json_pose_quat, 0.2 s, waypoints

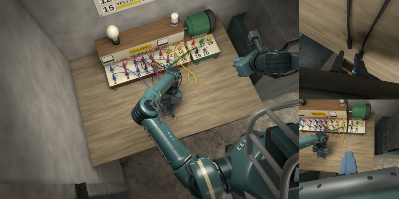R 400 -41 1260, 53 8 -84, 26 -96 8, 0. L 394 227 893, -63 33 -71, -8 -93 -37, 28. Base. Camera 80 329 2051, 34 -3 -94, -30 -95 -8
{"right": {"position": [0.400, -0.041, 1.260], "rotation": [0.001, -0.950, -0.137, -0.281], "gripper": 0.000}, "left": {"position": [0.394, 0.227, 0.893], "rotation": [0.190, -0.923, -0.027, 0.333], "gripper": 0.028}, "base": [0.000, 0.000, 0.000]}

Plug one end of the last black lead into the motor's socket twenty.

{"left": {"position": [0.396, 0.224, 0.899], "rotation": [0.174, -0.927, -0.022, 0.333]}}
